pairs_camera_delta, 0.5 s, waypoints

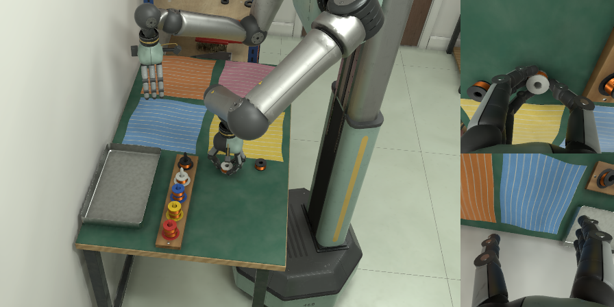R -251 -238 1761, -4 70 71, 17 71 -69, 126, tips 0 -75 145, 23 74 147, 0 74 147, -23 74 147. L -10 39 1746, -3 70 71, -99 -10 5, 33, tips 0 27 145, 23 -8 146, 0 -24 146, -23 -9 147. Base. Camera 1294, 4 -70 -71

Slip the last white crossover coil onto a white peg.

R: position x=+0 y=+0 z=+0 rotation rx=+0.0 ry=+0.0 rz=+0.0 | L: position x=-7 y=-43 z=-51 grip=-16 thumb thumb_x=+0 thumb_y=-13 thumb_z=-3 index index_x=+0 index_y=+5 index_z=-2 middle middle_x=+0 middle_y=+6 middle_z=-1 ring ring_x=+0 ring_y=+7 ring_z=-3 | base forward=+0 left=+0 turn_left=+0.0
